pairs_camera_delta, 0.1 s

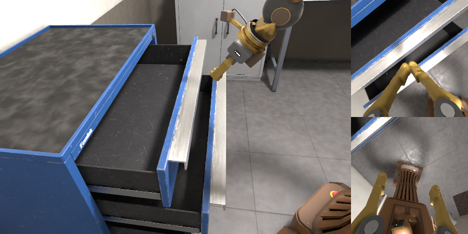R 405 -328 589, 6 77 63, 81 -41 42, 100. L 109 -113 611, -46 45 77, 55 -53 64, 0. Camera 1137, -6 -77 -63

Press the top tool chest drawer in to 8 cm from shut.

R: position x=+0 y=+0 z=+0 | L: position x=-4 y=+20 z=+33 rotation rx=+4.8 ry=-6.3 rz=+1.7
